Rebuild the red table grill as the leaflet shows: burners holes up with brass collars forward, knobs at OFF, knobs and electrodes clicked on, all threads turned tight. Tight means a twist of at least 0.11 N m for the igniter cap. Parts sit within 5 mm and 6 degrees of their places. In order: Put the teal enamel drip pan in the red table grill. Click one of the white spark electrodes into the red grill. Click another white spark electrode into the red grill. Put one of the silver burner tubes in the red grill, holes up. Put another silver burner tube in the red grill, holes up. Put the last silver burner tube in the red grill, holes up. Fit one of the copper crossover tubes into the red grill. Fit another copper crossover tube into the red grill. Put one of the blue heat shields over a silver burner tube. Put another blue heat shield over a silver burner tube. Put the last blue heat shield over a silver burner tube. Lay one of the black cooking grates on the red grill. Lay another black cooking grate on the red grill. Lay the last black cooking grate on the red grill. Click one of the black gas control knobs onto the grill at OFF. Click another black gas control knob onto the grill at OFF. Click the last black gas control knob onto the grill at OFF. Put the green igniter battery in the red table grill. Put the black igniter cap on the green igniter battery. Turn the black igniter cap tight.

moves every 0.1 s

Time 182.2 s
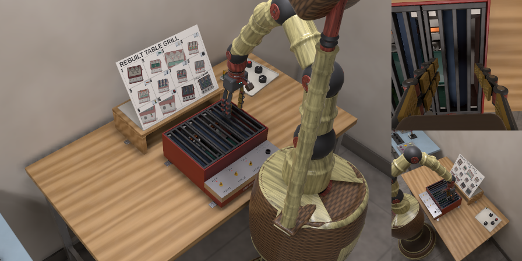C545 R535829616500600500576500566064e566679556

R475488530
R481495524
R489500514500500500500
R495502506
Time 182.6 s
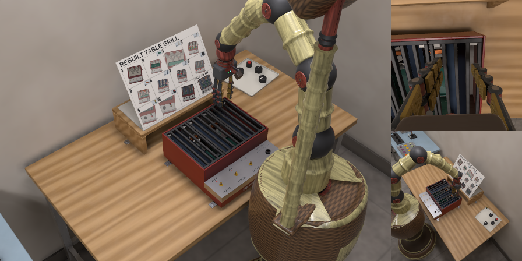C545 R526826627501600499576500565053e561683562

R499503501
hold
R500499499
hold
hold
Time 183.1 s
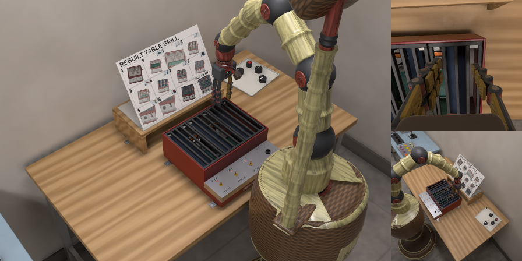C545 R526827627501600499576500566053e561684563

B499495500
B498488500
B498480500
B497472500
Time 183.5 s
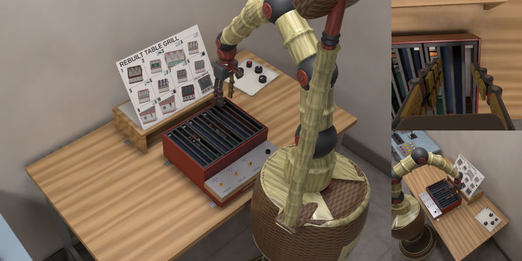C545 R529827630501600499576500566053e564683566

B495464500
B494457500
B494452500
B493447500
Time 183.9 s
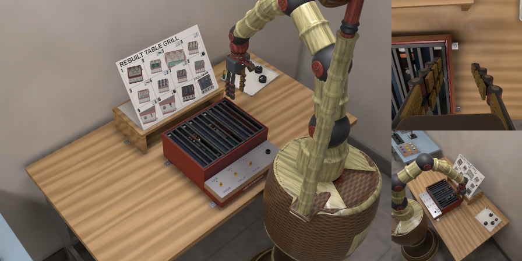C545 R542827642501600499576500566053e578683577

B492443500
B492440500
B492438500
B492437500
